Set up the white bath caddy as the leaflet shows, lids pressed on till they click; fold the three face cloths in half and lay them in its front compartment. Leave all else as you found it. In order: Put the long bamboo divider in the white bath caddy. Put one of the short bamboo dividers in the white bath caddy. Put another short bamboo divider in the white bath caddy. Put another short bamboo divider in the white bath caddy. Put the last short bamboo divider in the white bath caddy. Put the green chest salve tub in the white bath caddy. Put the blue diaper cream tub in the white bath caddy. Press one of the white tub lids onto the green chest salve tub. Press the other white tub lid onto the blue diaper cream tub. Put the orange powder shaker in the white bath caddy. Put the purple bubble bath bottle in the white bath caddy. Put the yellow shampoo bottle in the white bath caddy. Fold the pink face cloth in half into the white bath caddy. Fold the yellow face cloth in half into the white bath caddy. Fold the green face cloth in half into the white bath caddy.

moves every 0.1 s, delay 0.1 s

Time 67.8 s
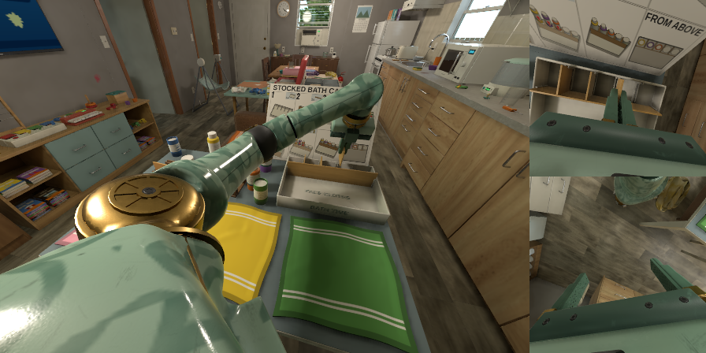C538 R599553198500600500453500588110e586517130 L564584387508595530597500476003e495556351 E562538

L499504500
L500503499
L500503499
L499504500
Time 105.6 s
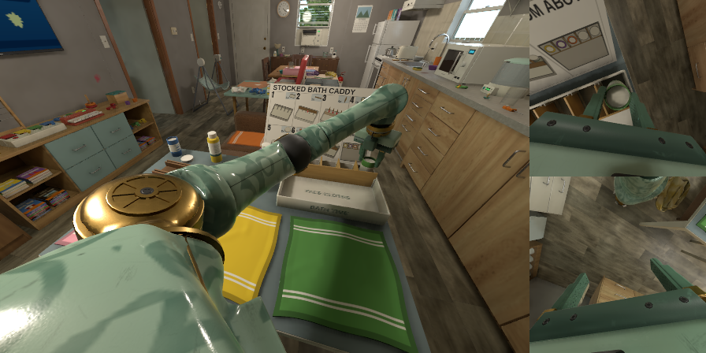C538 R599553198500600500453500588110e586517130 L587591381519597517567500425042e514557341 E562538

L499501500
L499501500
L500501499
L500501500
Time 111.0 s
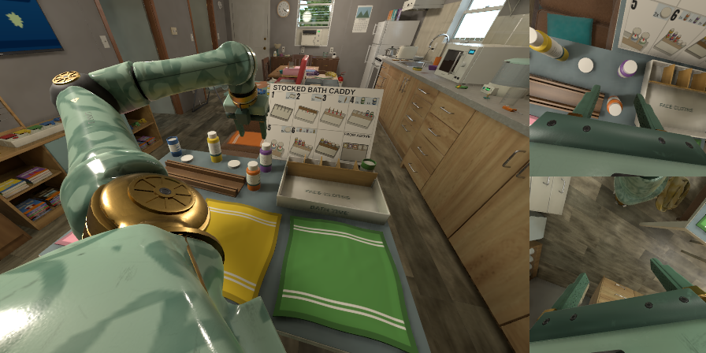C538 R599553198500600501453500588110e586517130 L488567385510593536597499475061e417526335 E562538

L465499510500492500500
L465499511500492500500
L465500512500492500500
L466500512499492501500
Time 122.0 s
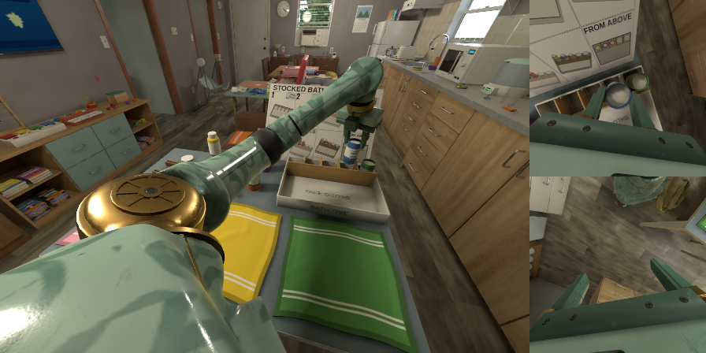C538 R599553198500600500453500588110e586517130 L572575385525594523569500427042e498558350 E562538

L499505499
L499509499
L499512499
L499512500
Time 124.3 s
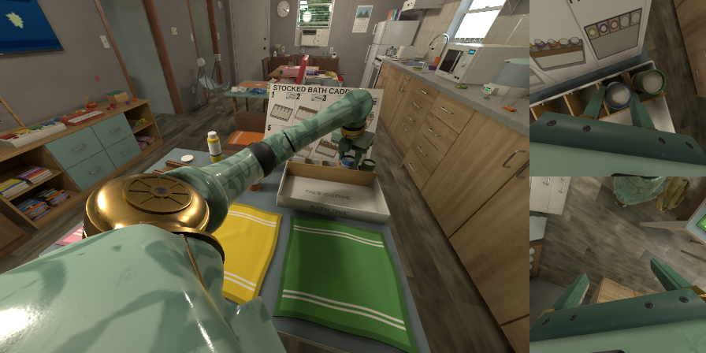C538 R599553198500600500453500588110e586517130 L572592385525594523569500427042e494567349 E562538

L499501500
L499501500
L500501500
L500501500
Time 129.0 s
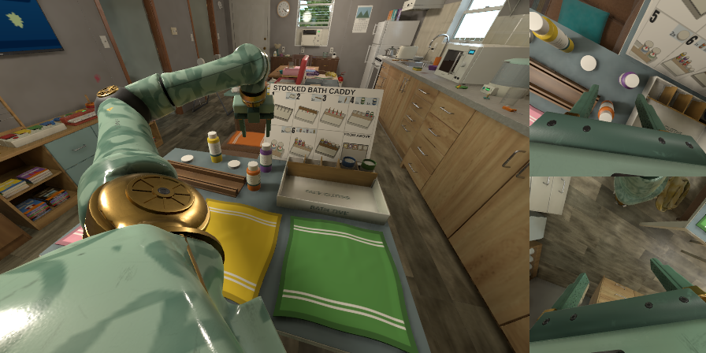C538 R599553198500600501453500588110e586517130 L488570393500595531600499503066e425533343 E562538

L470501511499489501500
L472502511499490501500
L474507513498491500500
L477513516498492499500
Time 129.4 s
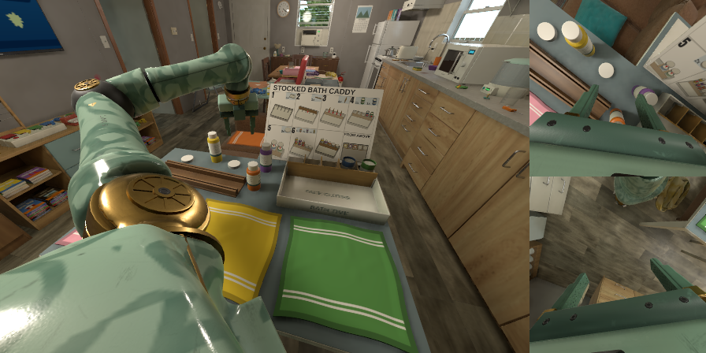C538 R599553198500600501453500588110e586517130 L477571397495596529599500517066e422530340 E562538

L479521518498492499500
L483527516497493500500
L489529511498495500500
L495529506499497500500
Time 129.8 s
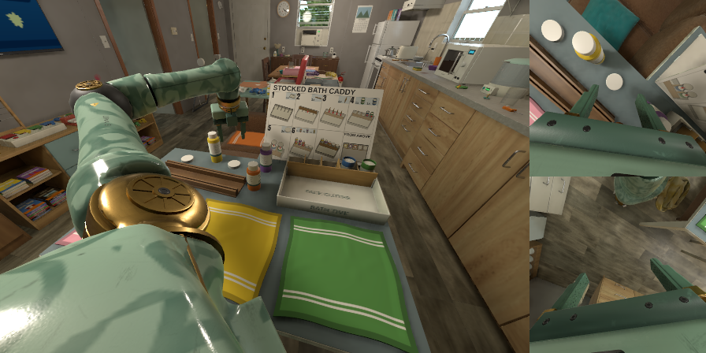C538 R599553198500600501453500588110e586517130 L468583405493597524596500529066e421531340 E562538

L497530503
L498531502
L499527501
L500519500
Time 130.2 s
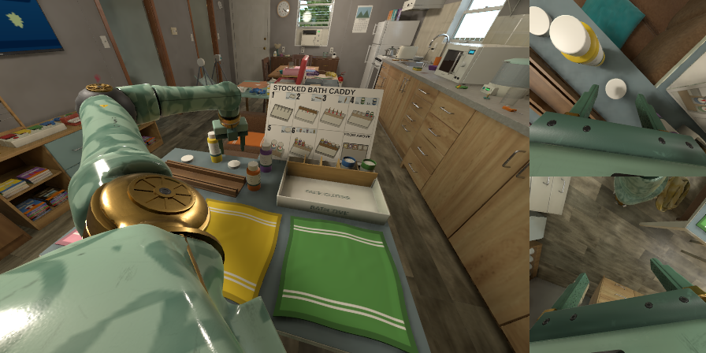C538 R599553198500600501453500588110e586517130 L467596406492597523595501530066e422533341 E562538

L500510499
hold
hold
hold
L499505500500499499500
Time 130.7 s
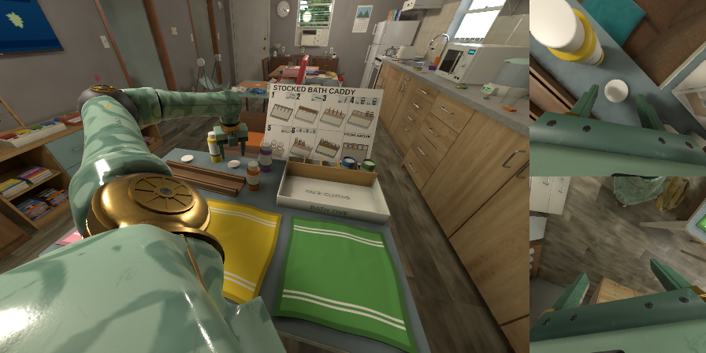C538 R599553198500600501453500588110e586517130 L467599406492597523595501530066e422533341 E562538

L499511500500499499496
L499513500
L500513500500500499497
L500512500e500505501
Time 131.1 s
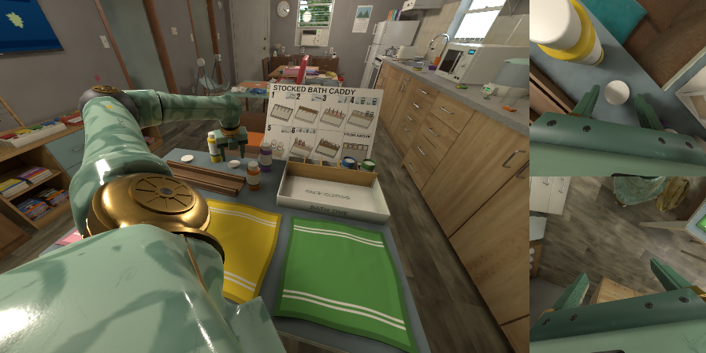C538 R599553198500600500453500588110e586517130 L467603406493597523595500531060e423534341 E562538

L500511500
L499507500
hold
hold
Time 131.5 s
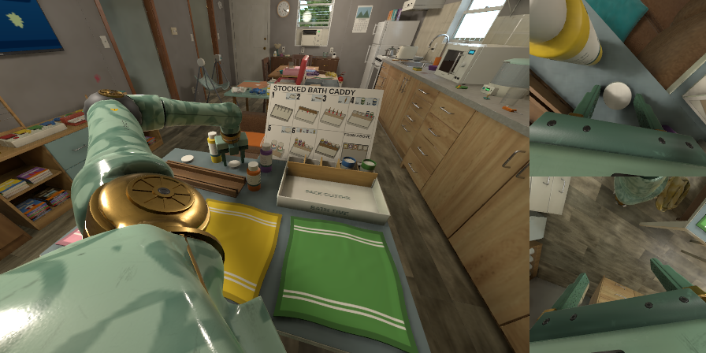C538 R599553198500600500453500588110e586517130 L467608406493597523595499531060e423535342 E562538

L500499499
hold
L500500500
L500501500
L500502500
L500502500
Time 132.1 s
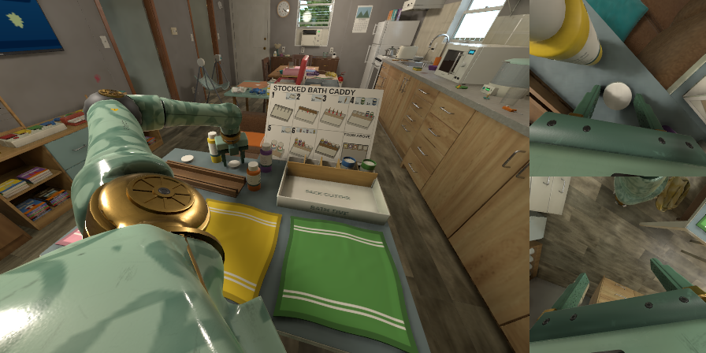C538 R599553198500600500453500588110e586517130 L467608406493597523595499531060e423535342 E562538

L500501499
L500501499
hold
hold
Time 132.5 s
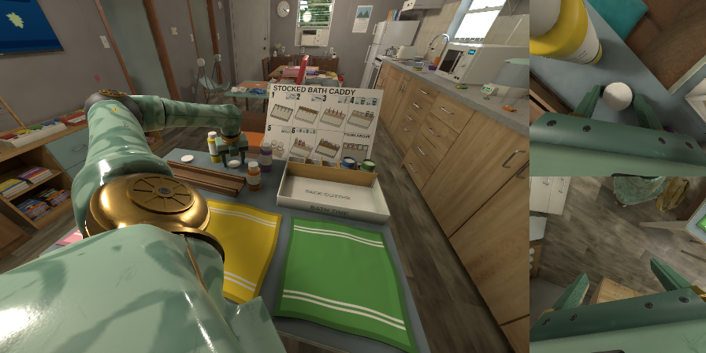C538 R599553198500600500453500588110e586517130 L467609406493597523595499531060e423535342 E562538

hold
L500500500500500500478
hold
hold
hold
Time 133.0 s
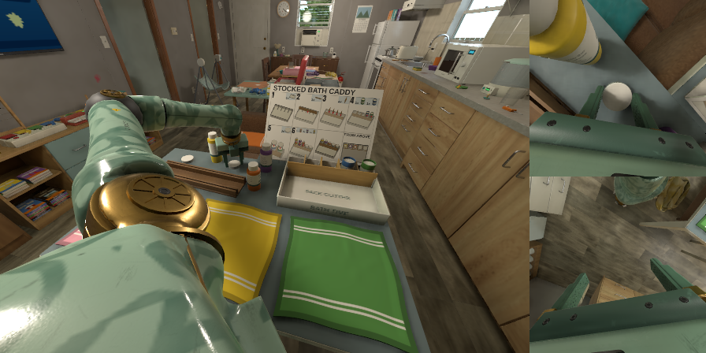C538 R599553198500600500453500588110e586517130 L467609406493597523595499531049e423535342 E562538

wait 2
L500492500
L500483499
L500475498
L500469498501501501500
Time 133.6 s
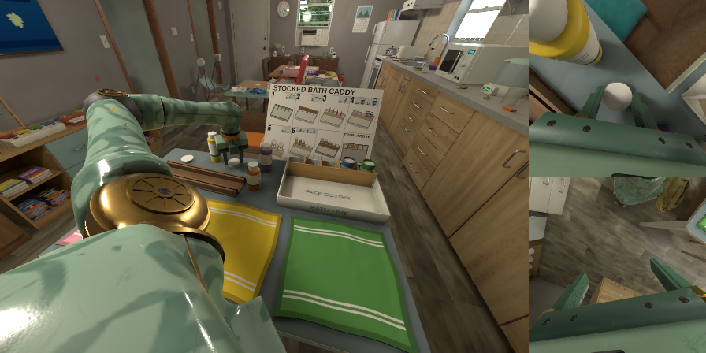C538 R599553198500600500453500588110e586517130 L467604406493597524595499531049e422534341 E562538

L501466497501502501500
L503465496501502501500
L504465494501502501500e497498497
L505467493502503501500
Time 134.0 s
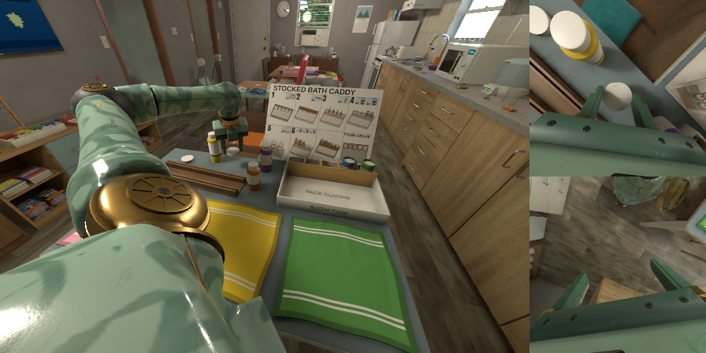C538 R599553198500600500453500588110e586517130 L468591405493597525596499529049e421532340 E562538

L508472492502506501500
L511477490502508501500
L516480487502511500500
L520482485502513500500
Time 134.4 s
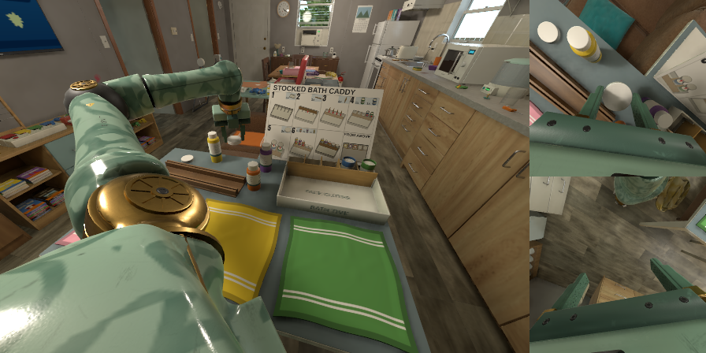C538 R599553198500600500453500588110e586517130 L473577400494595529598500518049e419530338 E562538

L524484483502514500500
L528487483502514500500
L530490485502514500500
L530494487502513500500
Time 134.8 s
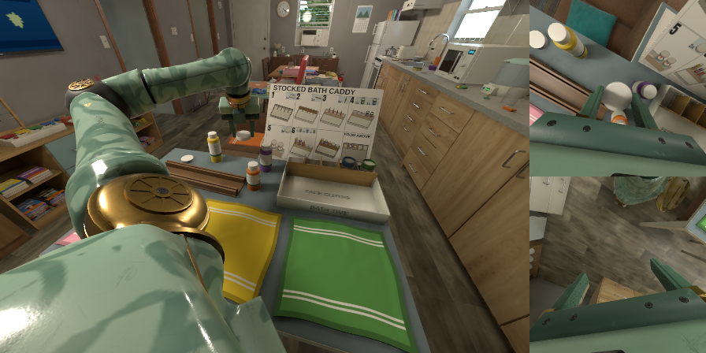C538 R599553198500600500453500588110e586517130 L484571393501594533600500497049e422531340 E562538

L530497488501513500500
L530498490500513500500
L532499490500513500500
L533500490500512500500
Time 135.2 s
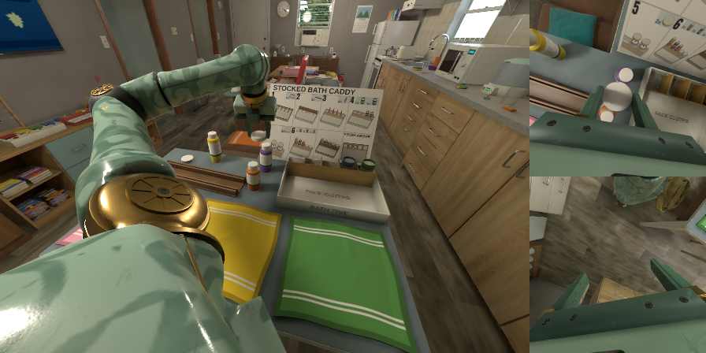C538 R599553198500600500453500588110e586517130 L498569388507594533597501477049e429535346 E562538

L534499490500512500500
L534499491500513500500
L534499491499513499500
L533499491499512499500
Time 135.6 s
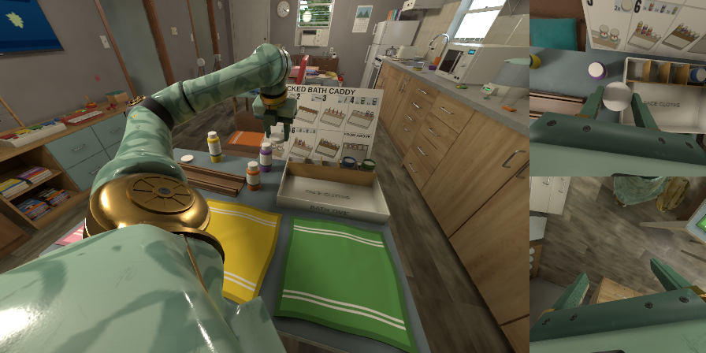C538 R599553198500600500453500588110e586517130 L511569385513594531592501461049e438541351 E562538

L534499491500512500500e531512510
L534499491500512500500
L533499491500510500500
L532500492500508500500
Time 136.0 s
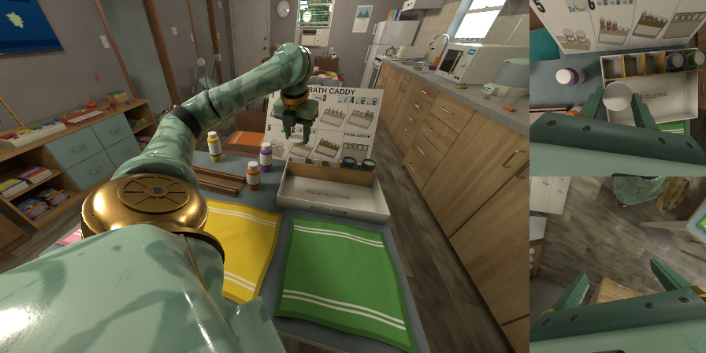C538 R599553198500600500453500588110e586517130 L526569381518595527583500444049e451547355 E562538

L532501494499506501500
L533502495499505501500
L534504495499504501500
L533504496499504500500
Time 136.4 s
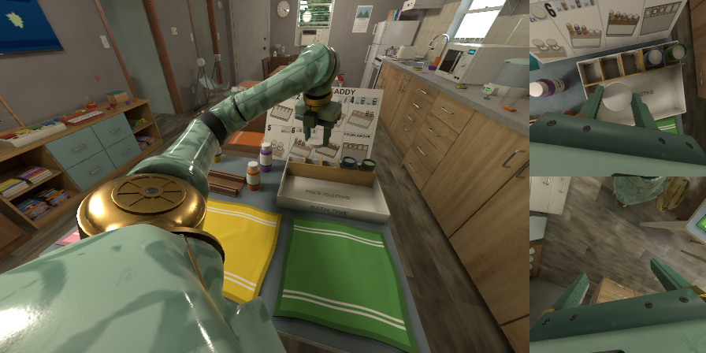C538 R599553198500600500453500588110e586517130 L543570378519595523576500436049e470551357 E562538

L532504497499504500500
L532506498499504500500
L533506498500504500500
L533506499500504501500
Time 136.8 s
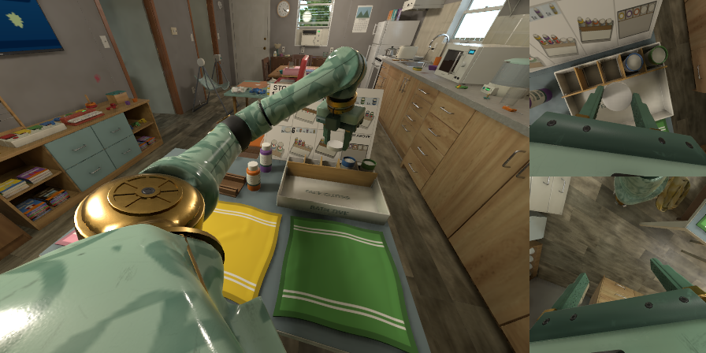C538 R599553198500600500453500588110e586517130 L557573377519596520572500431049e485553355 E562538

L531507500499504501500
L530509500499503500500
L530511501500503499500
L528513502500503500500
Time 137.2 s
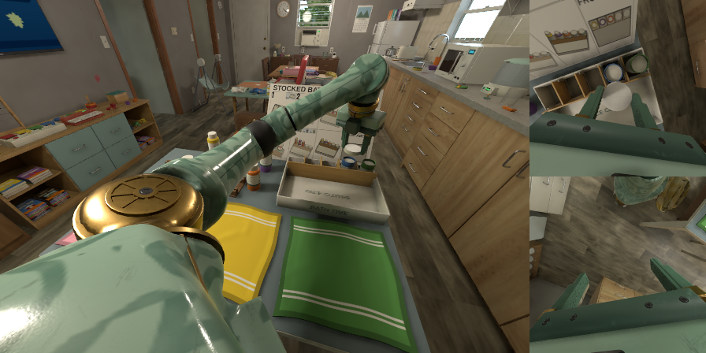C538 R599553198500600500453500588110e586517130 L571577376519597517568500427049e499554350 E562538

L523512503
L516509502500501499500
L507504501
L501501501
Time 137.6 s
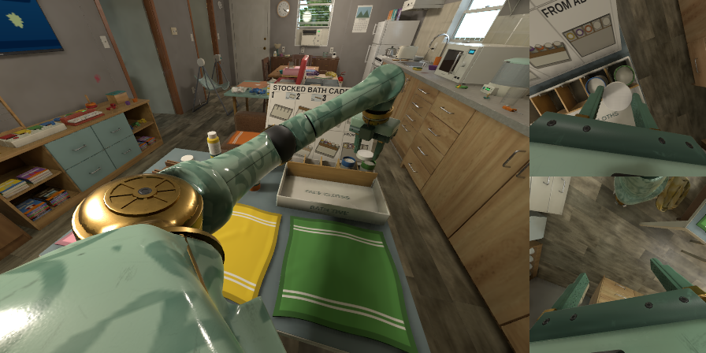C538 R599553198500600500453500588110e586517130 L580581377519597516566500425049e506555346 E562538

hold
hold
L503500502
L507501504
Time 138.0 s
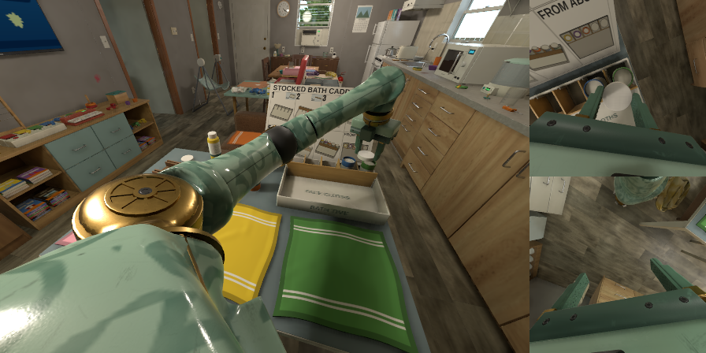C538 R599553198500600500453500588110e586517130 L581582378519597516566499425049e507555346 E562538

L511503506
L513506506500500500500
L511508505
L508509504
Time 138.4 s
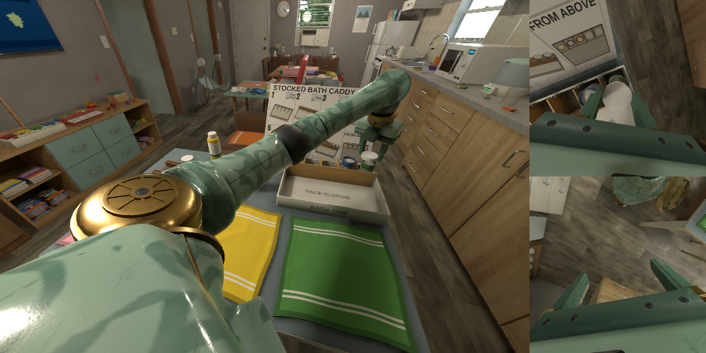C538 R599553198500600500453500588110e586517130 L586584380518597515566499425049e512553343 E562538

L505509503
L502508502
L500505501
hold
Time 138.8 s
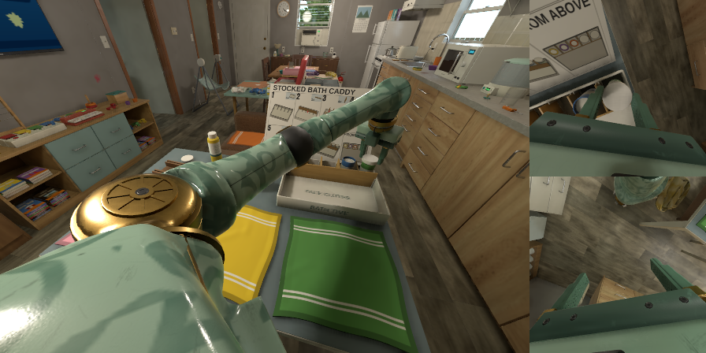C538 R599553198500600500453500588110e586517130 L588588381519597515566499425049e514553341 E562538

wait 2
L500500499
hold
L499501499
L499501499
hold
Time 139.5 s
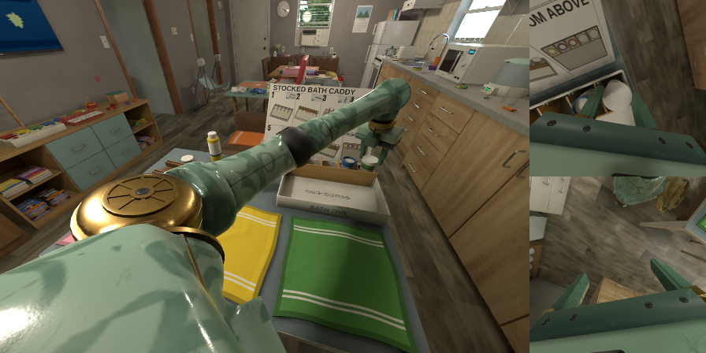C538 R599553198500600500453500588110e586517130 L588589381519597515566499425049e514554341 E562538

L500501500
hold
L499501499
L499501499
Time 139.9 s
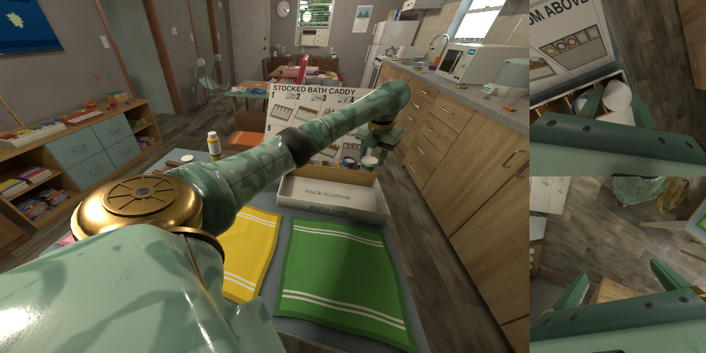C538 R599553198500600500453500588110e586517130 L588589381519597515566499425049e514554341 E562538

L499501500
hold
L500501500
hold
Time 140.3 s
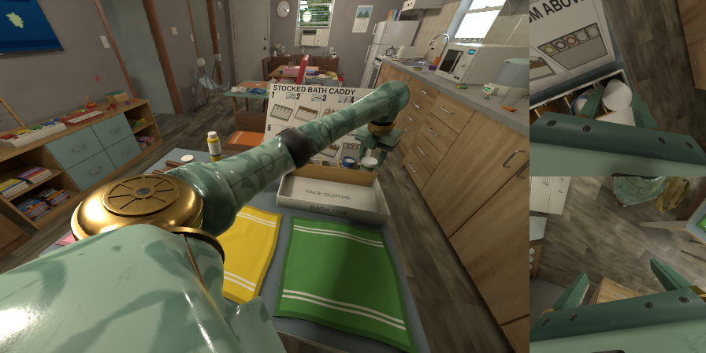C538 R599553198500600500453500588110e586517130 L588590381519597515566499425049e514554341 E562538

L499501500
hold
L500500500
L500501500
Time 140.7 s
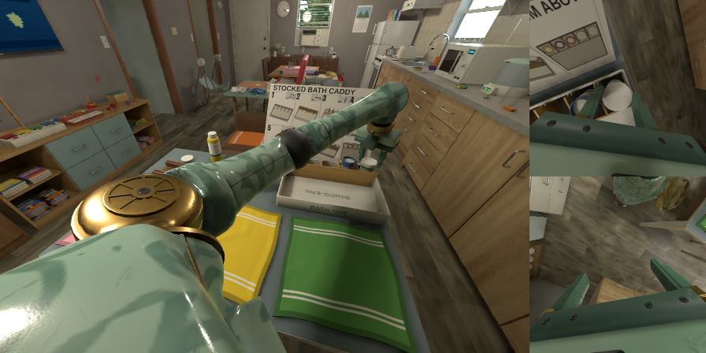C538 R599553198500600500453500588110e586517130 L587591381519597515566499425049e514554341 E562538

hold
L499502499
hold
L500500500
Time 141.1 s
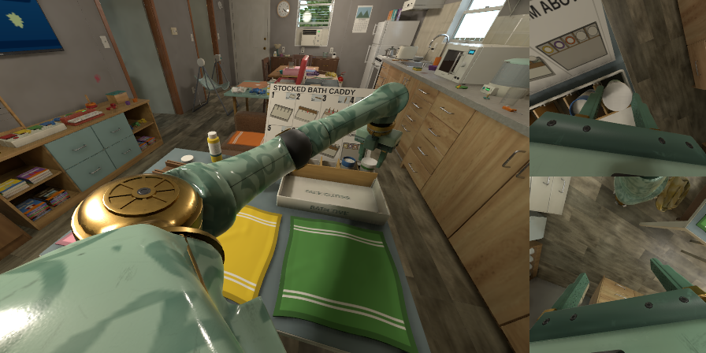C538 R599553198500600501453500588110e586517130 L588591381519597516566499425049e514555342 E562538

hold
hold
hold
hold
hold
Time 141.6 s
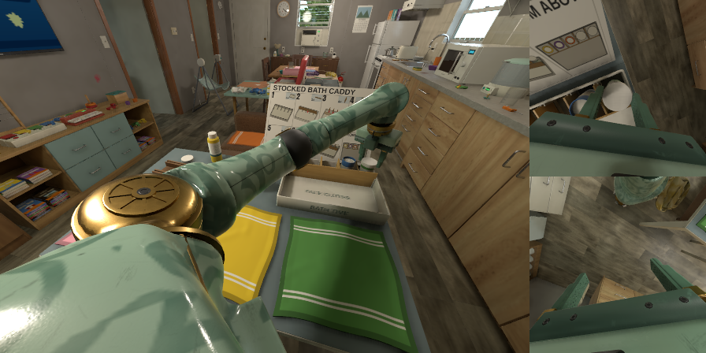C538 R599553198500600501453500588110e586517130 L588591381519597515566499425049e514555341 E562538

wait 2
L499501500
L499502500
hold
L500503500
L500504500
hold
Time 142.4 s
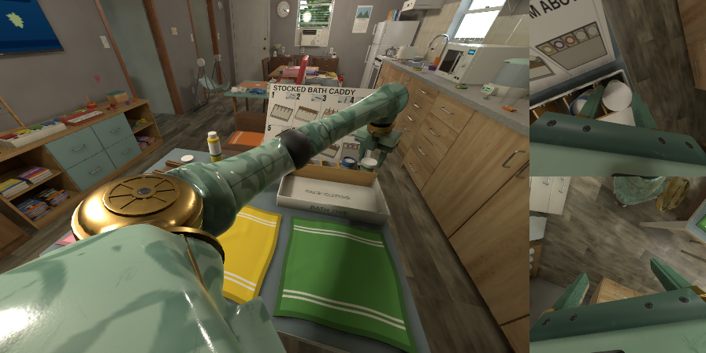C538 R599553198500600501453500588110e586517130 L588591381519597516566499425049e514555342 E562538

L499505500
L499506500
hold
L500506500
L500507500
L500508500
